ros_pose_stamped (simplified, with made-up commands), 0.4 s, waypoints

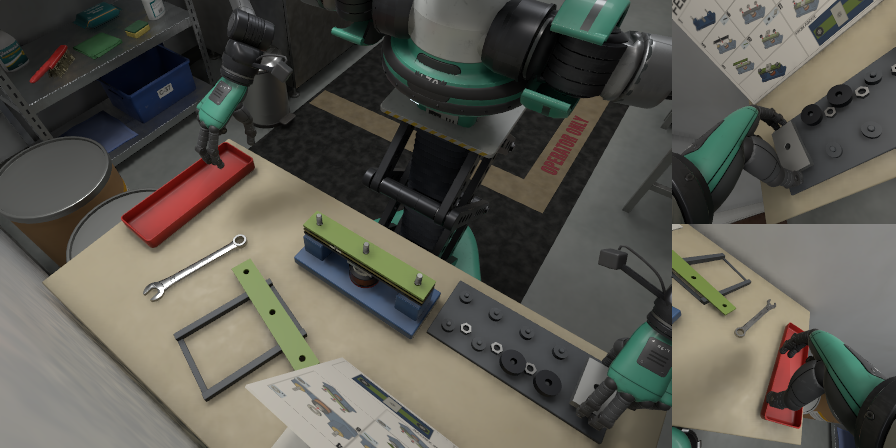R 414 -260 969, 0 2 -100, 99 -15 -1, 66, tips 15 6 124, 24 86 126, 6 88 125, -10 40 66, -21 39 59. L 402 472 880, -1 1 -100, -100 0 1, 80, tips 15 -1 124, 24 -96 125, 7 -96 126, -10 -43 56, -22 -42 51. Base. Camera 772 282 1542, -46 -38 -80, -60 80 -3
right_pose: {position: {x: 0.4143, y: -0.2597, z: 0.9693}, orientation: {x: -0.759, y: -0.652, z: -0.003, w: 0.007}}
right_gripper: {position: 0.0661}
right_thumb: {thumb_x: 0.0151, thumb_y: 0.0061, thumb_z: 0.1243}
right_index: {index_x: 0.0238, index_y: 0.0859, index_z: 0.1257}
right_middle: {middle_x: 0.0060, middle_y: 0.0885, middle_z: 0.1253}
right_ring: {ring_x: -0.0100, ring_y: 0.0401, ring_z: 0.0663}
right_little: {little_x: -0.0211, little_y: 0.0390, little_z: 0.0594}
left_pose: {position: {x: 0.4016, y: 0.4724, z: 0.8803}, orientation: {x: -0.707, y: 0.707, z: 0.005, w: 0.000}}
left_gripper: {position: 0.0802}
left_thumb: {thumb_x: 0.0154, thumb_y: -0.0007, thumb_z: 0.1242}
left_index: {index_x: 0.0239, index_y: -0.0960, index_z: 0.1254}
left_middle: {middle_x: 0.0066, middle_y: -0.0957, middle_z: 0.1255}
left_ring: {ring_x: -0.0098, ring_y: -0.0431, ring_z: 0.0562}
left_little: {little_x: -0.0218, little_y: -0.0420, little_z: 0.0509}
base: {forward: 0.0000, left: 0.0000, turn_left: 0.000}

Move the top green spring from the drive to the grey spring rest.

right_pose: {position: {x: 0.4284, y: -0.1591, z: 0.9868}, orientation: {x: -0.743, y: -0.669, z: 0.000, w: 0.003}}
right_gripper: {position: 0.0454}
right_thumb: {thumb_x: 0.0161, thumb_y: 0.0245, thumb_z: 0.1234}
right_index: {index_x: 0.0228, index_y: 0.0759, index_z: 0.1256}
right_middle: {middle_x: 0.0060, middle_y: 0.0779, middle_z: 0.1244}
right_ring: {ring_x: -0.0100, ring_y: 0.0401, ring_z: 0.0643}
right_little: {little_x: -0.0208, little_y: 0.0390, little_z: 0.0592}
left_pose: {position: {x: 0.4049, y: 0.4214, z: 0.9321}, orientation: {x: -0.740, y: 0.673, z: 0.002, w: -0.001}}
left_gripper: {position: 0.0960}
left_thumb: {thumb_x: 0.0154, thumb_y: 0.0102, thumb_z: 0.1242}
left_index: {index_x: 0.0239, index_y: -0.1031, index_z: 0.1254}
left_middle: {middle_x: 0.0066, middle_y: -0.1035, middle_z: 0.1256}
left_ring: {ring_x: -0.0098, ring_y: -0.0406, ring_z: 0.0638}
left_little: {little_x: -0.0207, little_y: -0.0396, little_z: 0.0573}
base: {forward: 0.0002, left: -0.0001, turn_left: 0.000}
